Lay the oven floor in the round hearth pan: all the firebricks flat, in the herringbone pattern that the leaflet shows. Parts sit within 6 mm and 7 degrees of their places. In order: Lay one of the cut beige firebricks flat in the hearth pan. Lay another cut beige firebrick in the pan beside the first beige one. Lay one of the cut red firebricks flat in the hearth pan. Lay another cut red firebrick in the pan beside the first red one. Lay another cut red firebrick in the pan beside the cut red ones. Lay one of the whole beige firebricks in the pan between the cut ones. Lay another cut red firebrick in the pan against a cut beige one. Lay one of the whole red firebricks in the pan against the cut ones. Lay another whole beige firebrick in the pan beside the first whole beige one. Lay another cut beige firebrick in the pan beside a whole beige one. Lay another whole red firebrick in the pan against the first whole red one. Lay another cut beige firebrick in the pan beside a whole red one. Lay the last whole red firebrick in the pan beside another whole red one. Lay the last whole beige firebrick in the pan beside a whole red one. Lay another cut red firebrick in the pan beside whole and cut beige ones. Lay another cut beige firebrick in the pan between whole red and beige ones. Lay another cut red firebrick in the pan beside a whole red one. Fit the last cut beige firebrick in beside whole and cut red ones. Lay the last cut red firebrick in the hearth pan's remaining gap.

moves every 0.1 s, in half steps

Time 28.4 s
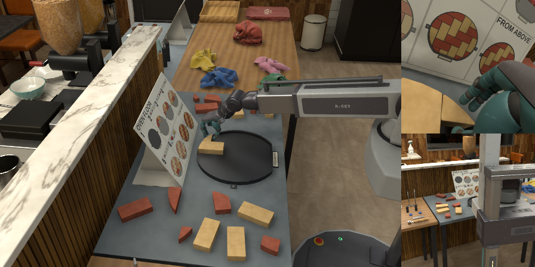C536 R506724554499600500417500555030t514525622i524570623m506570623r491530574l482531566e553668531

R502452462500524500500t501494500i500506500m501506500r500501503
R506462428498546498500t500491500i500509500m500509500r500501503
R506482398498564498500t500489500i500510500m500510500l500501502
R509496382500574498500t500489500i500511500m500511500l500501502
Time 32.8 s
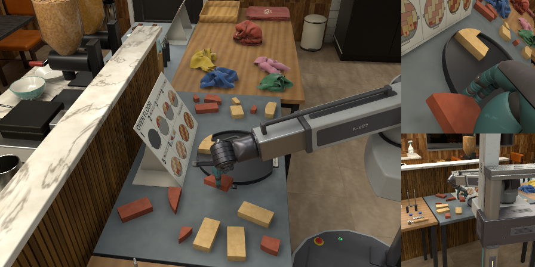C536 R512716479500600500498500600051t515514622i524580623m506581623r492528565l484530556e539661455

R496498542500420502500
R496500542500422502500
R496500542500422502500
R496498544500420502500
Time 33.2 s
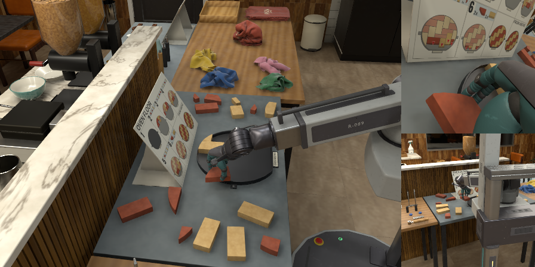C536 R512717488501600500443501582051t515514622i524580623m506581623r492528565l484530556e553660467

R496498544500420504500
R496498544500422504500
R496498544500422502500
R495500546500422502500
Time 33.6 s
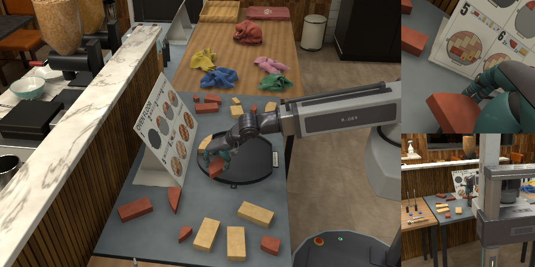C536 R511716495501600500410501543051t515514622i524580623m506581623r492528565l484530556e561660485

R493504546500422502500
R494506544498424502500
R494508542498428502500
R494506536498442504500
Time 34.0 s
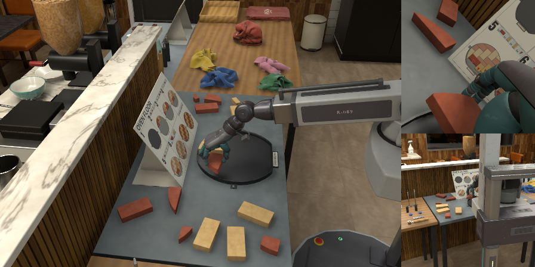C536 R510718504501600501401501489051t515514622i524580623m506581623r492528565l484530556e560661504

R495506526498458502500
R497502514498476502500
hold
hold
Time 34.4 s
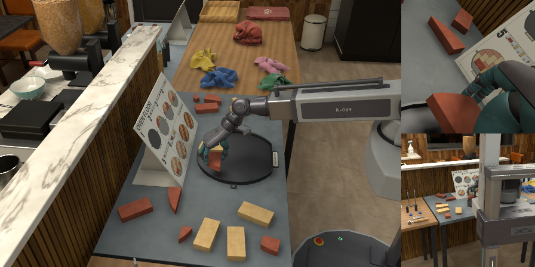C536 R509719507499600500405499469051t515514622i524580623m506581623r492528565l484530556e558663512

R500500502
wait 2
R500500502
R500502502500500498500
hold
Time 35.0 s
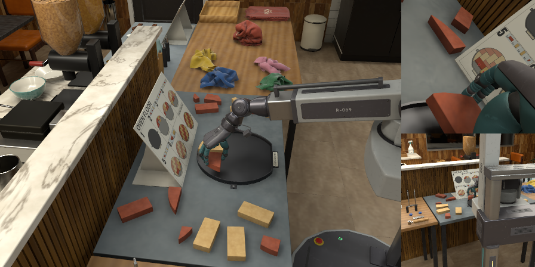C536 R509719507500600500405500469051t515514622i524580623m506581623r492528565l484530556e558663512

hold
hold
R502502500500502500500
R504506500500504500500
R502510500500504500500
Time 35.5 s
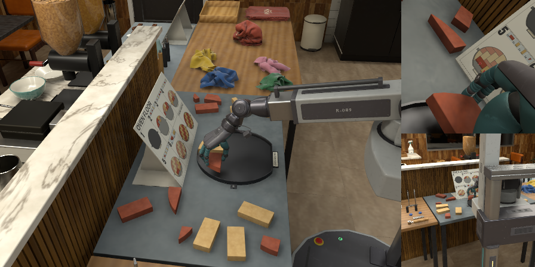C536 R510720507500600500405500470051t515514622i524580623m506581623r492528565l484530556e558663511

R500512500
R500516502
R500518502
R500522502
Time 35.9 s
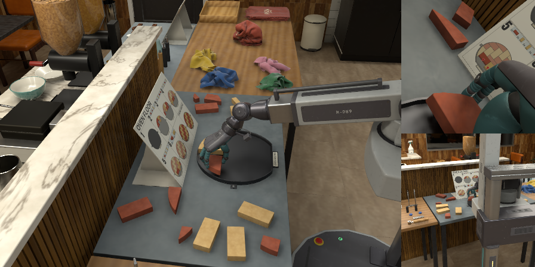C536 R510723507500600500404500471051t515514622i524580623m506581623r492528565l484530556e558666511

R500522502
R500514500
R498506500
hold
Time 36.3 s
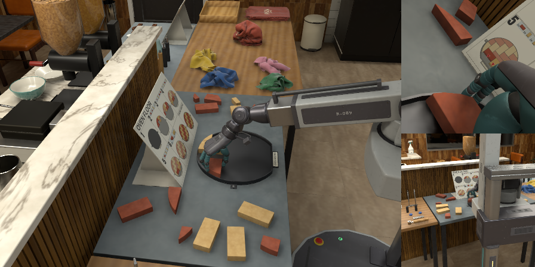C536 R510727506500600500404500471051t515514622i524580623m506581623r492528565l484530556e558669511

hold
R500498500
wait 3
R500500502t501512498i499494500m500493499r500500499
Rt501500500i500501500m500499500r500500499
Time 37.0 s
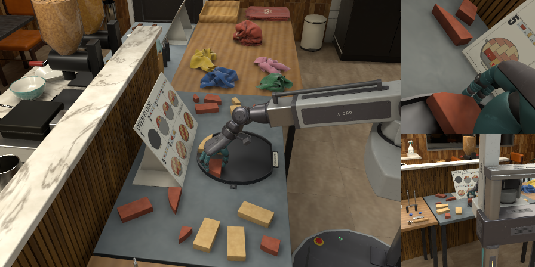C536 R510727506500600500404500471052t515514622i524581623m506581623r492528565l484530556e558669511

Rt500499500m500501500r499500500
Rr499500500
Rt499499500i500501500m500501500r500500499
Rm500501500r500500499
Rt499497500i500503500m500503500
hold
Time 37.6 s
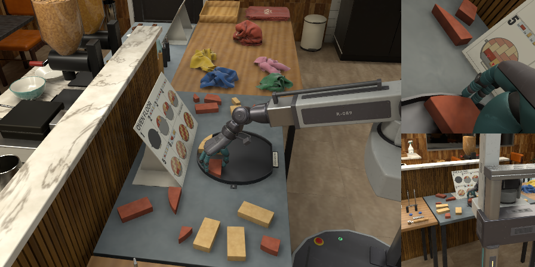C536 R510727506500600500404500471058t515511622i525583623m506584623r492528565l484530556e558669511

Ri500503500m500501500r500500502l500500502
Rr500501506l499500508
Rt500499500i499502500m500501500
R500498502r500500505l499502510
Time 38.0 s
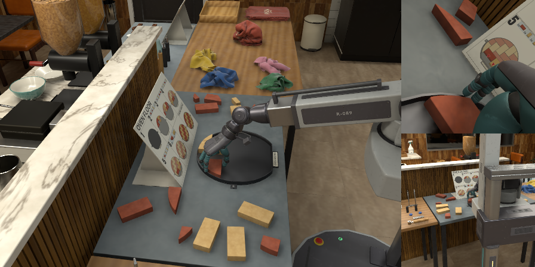C536 R510727506500600500404500471061t515509622i524586623m506585623r492529571l483530562e558669511

R500488502r500501503
R500472502m500501500r500501503l500501505
R487460489t500505500i500495500m500496500r499502505l500501504
R468454466t500506500i500494500m500495500
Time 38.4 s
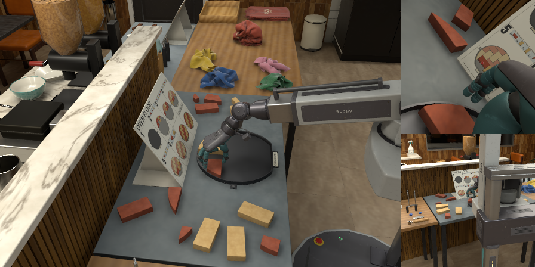C536 R508720504500600500404500471058t515511622i524584623m506584623r492530577l482532569e558665510

R445464443500502500500i500494500m500495500
R426482426500504500500m500497500
R415496413500504500500
R413500411500504500500t500499500
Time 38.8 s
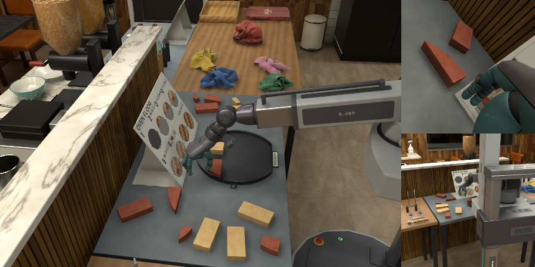C536 R492717488501600500404501474050t515515622i524580623m506580623r491531578l482532570e544661497

R415504413498504502500t500504499i500496500m500496499r500500498l501500499
R417508415498504502500t500499500i501500500m500499500r500500499l501500500
R428512426t500501500i500501500
R445516443t500499500m500502500
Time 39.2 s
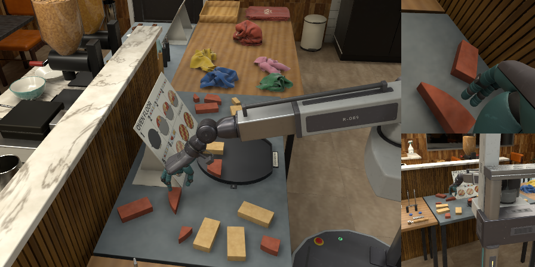C536 R476719470501600500403501476049t515515622i524579623m506579623r491531578l482532570e528663482

R466516466500502502500m500501500l500500501
R487508487
hold
hold
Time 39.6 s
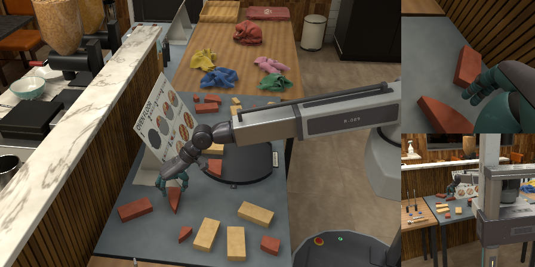C536 R473720467500600500403500477049t515515622i524580623m506580623r491531578l481532570e524665478

hold
R500516502498496500500
R500534502
R500538502500496500500
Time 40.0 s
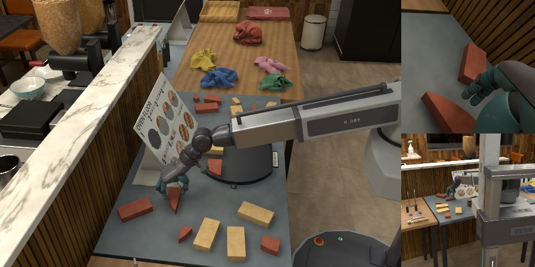C536 R473725467500600500403500475049t515515622i524580623m506580623r491531578l481532570e524668478

R500532502t500502500i500498500m500498500
R502522502500500500500t500505500i500494500m500495500
R502512502t500508500i500491500m500492500
R500504502t500510500i500490500m500490500
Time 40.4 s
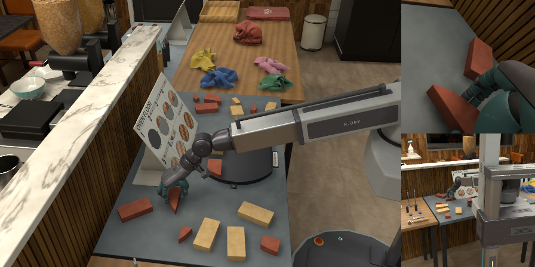C536 R473729467500600500403500474037t515521622i524573623m506574623r491531578l481532570e524672478

Ri500495500m500493500
Rt500499500i500499500m500499500
Rt501508497i499495499m500496498r500500498l501500499
Rt502517494i499490498m499491496r500499496l502499496
R500498502t502523493i499488498m499488496
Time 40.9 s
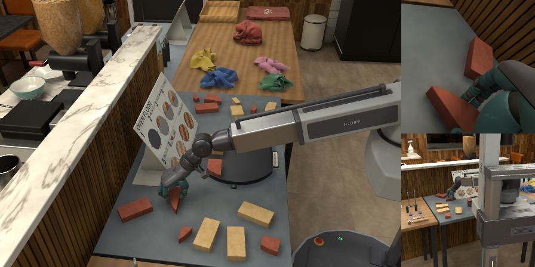C536 R473729467500600500403500474033t515523621i524570623m506571622r491531576l482531568e523672478

R500494502t502522493i499489498r500499496l502500496
R500480502t502523493i499487498m500488497r500499496l502500496
R504462502m500488496r500499496l501500496
R520444499r500499496l501499496
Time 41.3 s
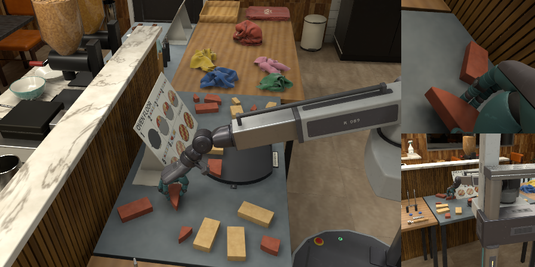C536 R474724467500600500403500474032t515523622i524569623m507570623r492529572l483531563e524669479

R542438502500502500500t502524492r500499496l501499496
R558458535r500499496l501500496
R566486578500502500500r500499496
R558498605t503524492r500500496
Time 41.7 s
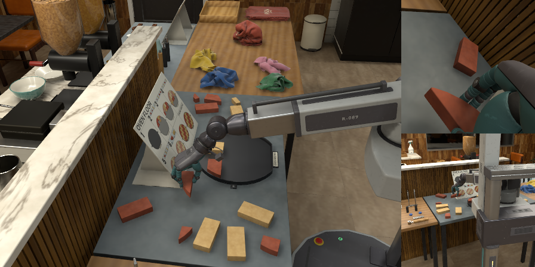C536 R487717477499600500403499476032t514523622i524569623m507570623r492528568l484531558e536662484

R546500617
R537500620r500500497l500500499
R533500620
R533502620
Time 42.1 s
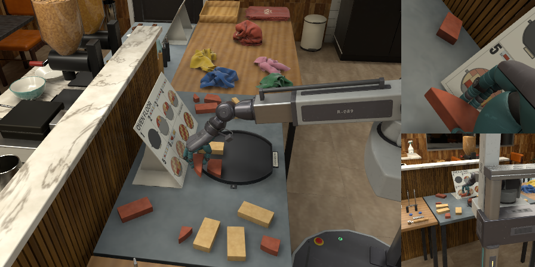C536 R495717502499600499403499475032t515523622i524569623m507570623r492528565l483531556e544661505

R532506612i498488497r500501497
R527510590
R518512565
R508506534
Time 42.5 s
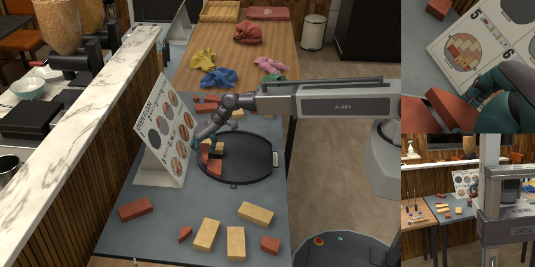C536 R500719520500600499403499475032t515523622i524569623m507570623r492529564l483531556e549663521

R501500512
hold
hold
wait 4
R496506502500504500500t504524492
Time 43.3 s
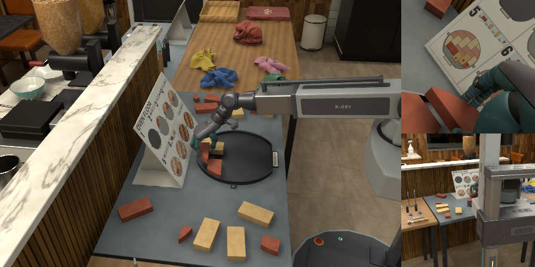C536 R500719520500600500403500476032t515523622i524569623m507570623r492529564l483531556e549663522

R494514502500508500500
R496514502
R498512500
R500514500
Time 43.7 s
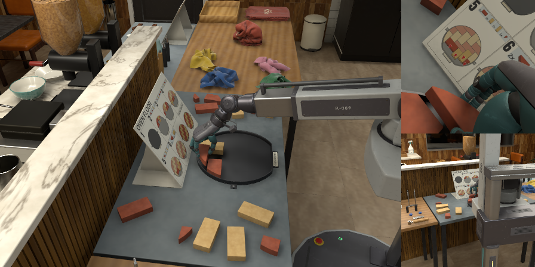C536 R499722520500600500402500479032t515523622i524569623m507570623r492529564l483531556e548666521

R500518502
R500520502
R500520502
R500514500
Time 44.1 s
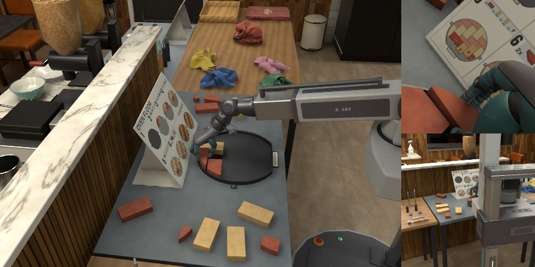C536 R499726520500600500402500479032t515523622i524569623m507570623r492529564l483531556e548669521

R502506502
hold
hold
hold
R500500500t502512497i499494499m499494498r500500499
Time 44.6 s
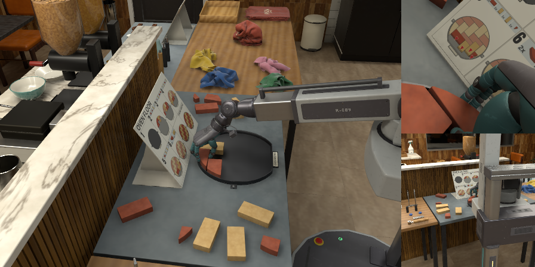C536 R499727520500600500402500479032t515523622i524569623m507570623r492529564l483531556e548670521

Rt499500500i501500500m500501500r500500499
Rt500499500i500501500r499500500
Rr499500500
Rt500500499i500501500m500501500r500500499
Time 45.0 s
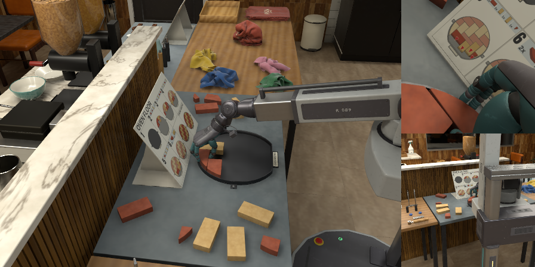C536 R499727520500600500402500479035t515521622i524571623m507572623r492529565l483531556e548670521

Rt500499500i500501500m500501500r500500499
Rt500497500i500503500m500504500
Rt500497500i500503500m500504500
Rt500498500i500503500r500500503l500500502
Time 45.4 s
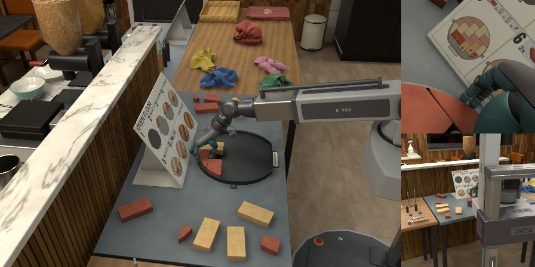C536 R499727520500600500402500479041t515518622i524574623m507576623r492529565l483531556e548670521

Rt499500500m500501500r500501507l500500508
Rt500498500i500504500m500503500r500501505l500500507
R498498502l499501509
R498488502r499501503
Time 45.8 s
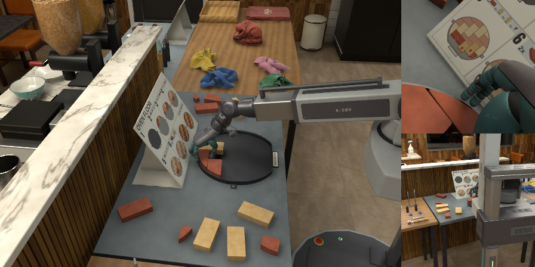C536 R499727520500600500402500479046t515517622i524578623m507579623r492530571l482531565e548670521

R500474502l500501505
R507462488500508500500t500497500i499504500m500503500r499501503l501501504
R518452467498520500500t500495500i499505500m500505500r500501503
R531460438498536500500r500501503
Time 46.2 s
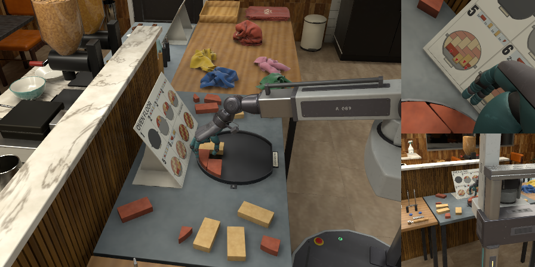C536 R502718515500600499401500489054t515513622i523582623m507582623r492531576l482531569e551663517

R545480412500552500500l500501502
R552496397500562498500r500500502
R550502391500564498500
R542502390500564498500
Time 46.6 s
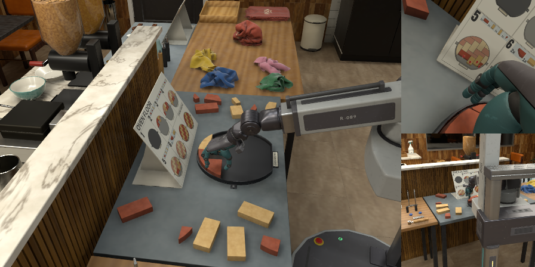C536 R511717496500600500404500528057t515512622i523583623m507584623r492532578l481532571e563660489

R534502394500564498500
R536502394500566500500l501500500
R546500392500566500500
R560500391500564498500
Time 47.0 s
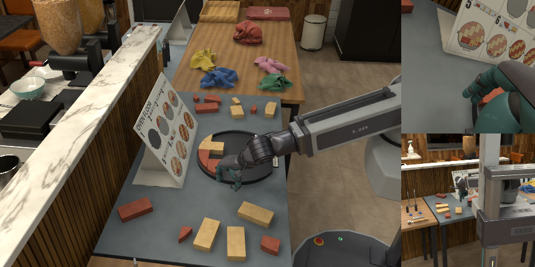C536 R522717470498600500432499574057t515512622i523583623m507584623r492531578l482532570e567660461

R570502394498564496500
R572502394498566496500
R566502393498566496500
R560502391498564496500
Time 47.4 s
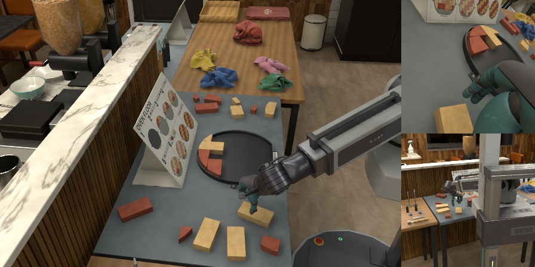C536 R537717447498600500474499597057t515512622i523583623m507584623r492531579l482532570e570661435

R556502391498564496500
R554504393498564494500
R552510397498562494500
R545514412498554494500
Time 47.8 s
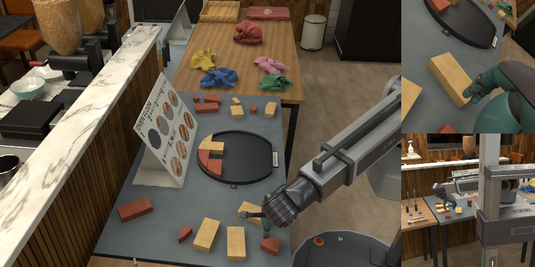C536 R547717427498600501515499599057t515512622i523583623m507584623r492531579l482532570e567662413

R532518434496540496500
R520516459496526496500
R509508482
hold
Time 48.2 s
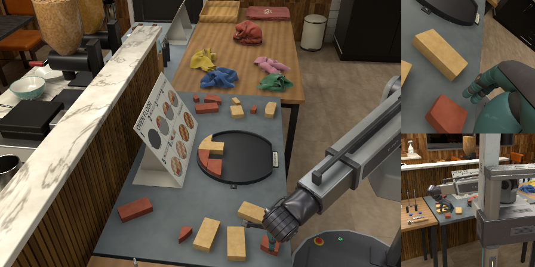C536 R552720417499600501535499594057t515512622i523583623m507584623r492531579l482532570e566664405

hold
R498516506
R497532510
R499536510500498500500
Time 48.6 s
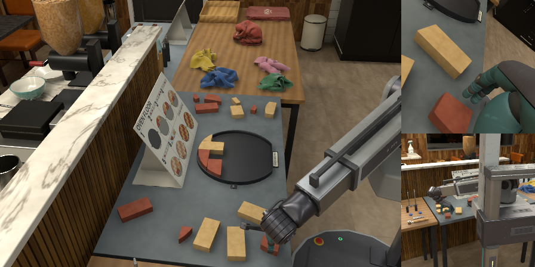C536 R552724418500600501535499594057t515512622i523583623m507584623r492531579l482532570e565667405

R500532504i500499500m500498500
R500522502t500504500i500495500m500495500
R498512502t500507500i500492500m500492500
Rt500510500i500490500m500490500
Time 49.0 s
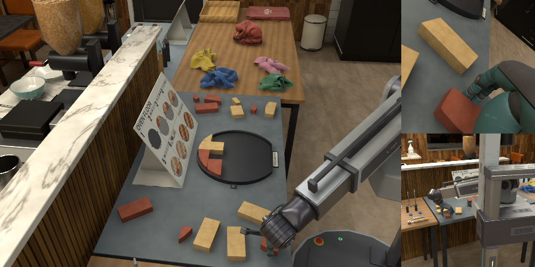C536 R552729418499600501534499594046t515516622i523577623m507578623r492531579l482532570e565671406

Rt500509500
Rt500499500i500503500m500498500
Rt500504499i500496500m499497499r500499498l500500499
Rt501514497i499490499m499492498r500499496l501499497
Rt502522494i499486498m499488496l502499496
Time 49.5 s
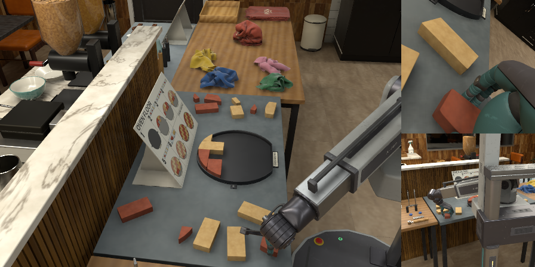C536 R552729418499600501534499594041t515518622i523574623m506574623r492531577l482532569e565671406

R500496502r500499496l502500496
R500482502t502525493i499485497m500486496r500499496l502500496
R498466504r500499496l501499496
R493448516r500499496l501499496
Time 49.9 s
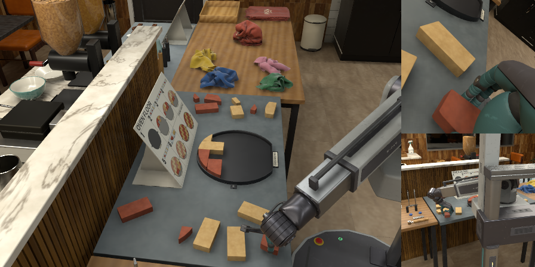C536 R552726418500600501534499594040t515518622i523573623m506573623r492530573l483531564e565668406

R488440533500498500500r500499496l501499496
R478458567500494500500r500499496
R467482596500492500500r500499496l500500498
R462496610500492500500r500499496l500500498
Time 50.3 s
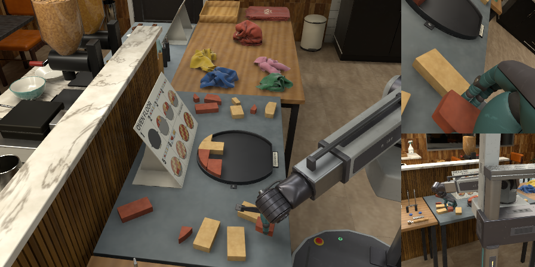C536 R549717428500600500531500595040t515518622i524572623m507573623r492529569l484530560e563661417

R462500612500492500500
R464500612502492500500r500500497l500501499
R462500612502492502500
R462500610502492502500
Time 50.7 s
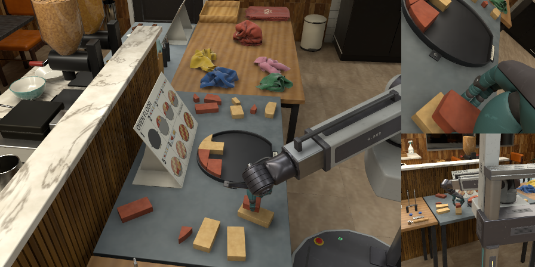C536 R540717454500600500525500597039t515518622i524572623m507573623r492528566l483531557e559661437

R462500610502492502500r500501497
R462500612502490502500
R462500612502490502500
R462504608502492500500
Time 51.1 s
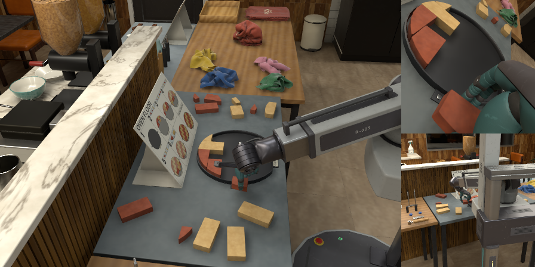C536 R532717478500600500518500598039t515518622i524572623m507573623r492529564l483531557e554661455

R464506600502494500500
R472510581502494502500
R481512559
R490508532502498502500
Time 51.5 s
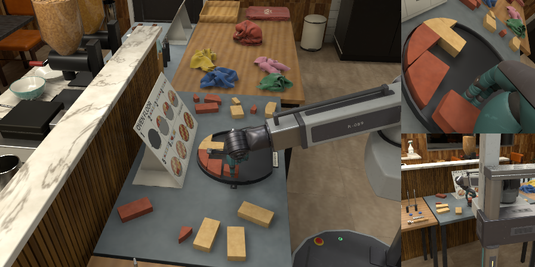C536 R526719495500600500515500599039t515518622i524572623m507573623r493529564l483531557e550662469

R495502512
hold
hold
R496502506
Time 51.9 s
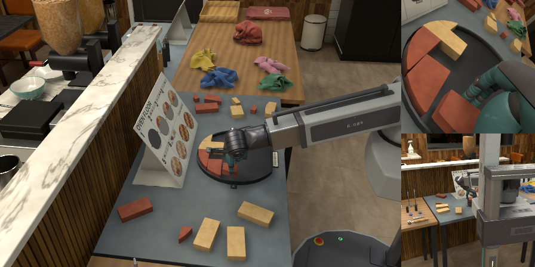C536 R526719496500600501514499599039t515518622i524572623m507573623r493529564l483531557e550663470

R494506508
R494508506
R498512504
R500518502
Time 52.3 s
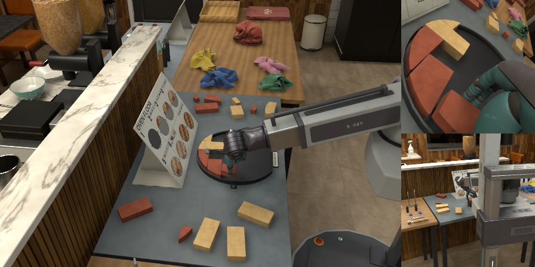C536 R525721497500600501514499599039t515518622i524572623m507573623r493529564l483531557e549664470

R500522502
R498524502
R498524502
R496516502
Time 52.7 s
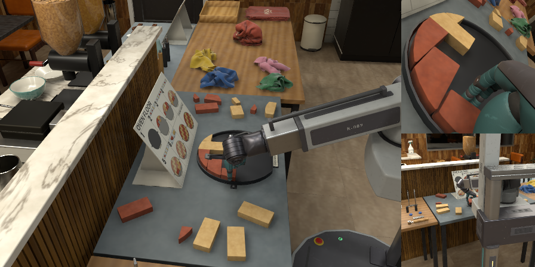C536 R524727497500600501514499599039t515518622i524572623m507573623r493529564l483531557e548669470

R494506502
R492500502
R492500502
Rt504526492l501500500
